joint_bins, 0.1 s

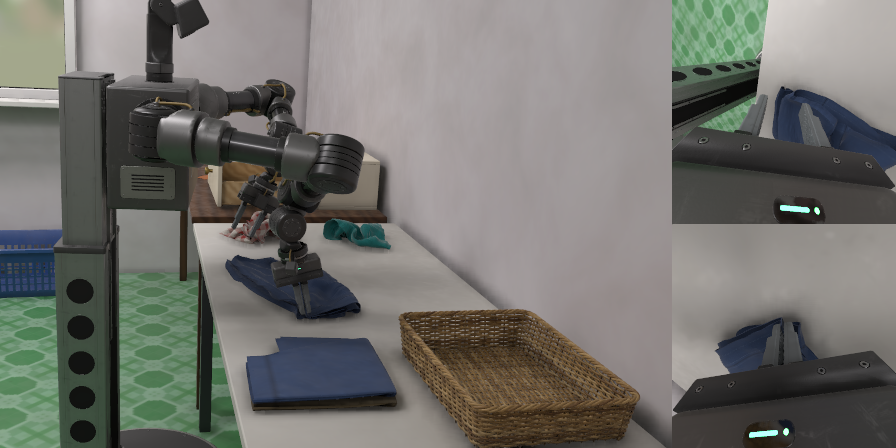R joints 88 20 -121 128 -67 -34 98, 404 -167 29, 24 2 -97, -97 -10 -24, 3. L joints 95 48 -119 138 -65 10 96, 259 272 101, -42 -11 -90, 89 14 -43, 45. Torso joints 711. Base. Camera 246 -1867 666, 12 96 -24, 99 -11 6

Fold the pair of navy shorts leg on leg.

128 128 128 128 128 128 127 8 128 128 128 127 126 128 119 105 128 128 128 128
